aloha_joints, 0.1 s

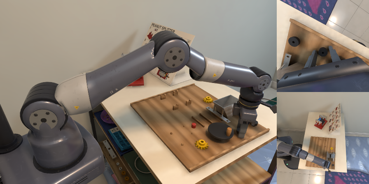R joints 27 75 33 1 72 30, 645 -301 870, 1 0 -100, -85 -53 -1, 42. Torso joints 550. Base. Camera -42 -527 1423, 54 67 -51, 76 -65 -3
[0.479, 1.315, 0.568, 0.009, 1.252, 0.532, 0.38, 0.550, 0.000, 0.000, 0.000]

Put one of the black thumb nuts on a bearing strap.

[0.477, 1.316, 0.564, 0.000, 1.258, 0.537, 0.02, 0.550, 0.000, 0.000, 0.000]
